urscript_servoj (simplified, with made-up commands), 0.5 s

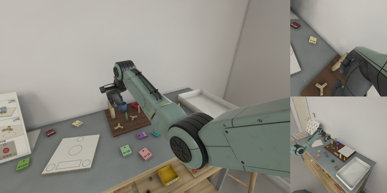R joints -18 41 70 1 -75 -1, 786 256 133, 0 0 -100, 94 34 0, 10, tips 22 36 129, 24 77 131, 8 52 90, -13 48 80. Torso joints 687. Base. Camera 182 253 500, 86 -23 -46, -28 -96 -5
servoj([-0.3176, 0.7192, 1.2302, 0.0141, -1.3017, -0.0246])
rq_move(233)
set_thumb([0.022, 0.036, 0.129])
set_index([0.024, 0.077, 0.131])
set_middle([0.008, 0.052, 0.090])
set_ring([-0.013, 0.048, 0.080])
set_torso([0.687])
set_base([0.000, 0.000, 0.0000])

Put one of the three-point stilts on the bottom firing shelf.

servoj([-0.3288, 0.6858, 1.1548, -0.0025, -1.1940, 0.0074])
set_thumb([0.022, 0.035, 0.128])
set_index([0.024, 0.076, 0.131])
set_ring([-0.013, 0.049, 0.080])
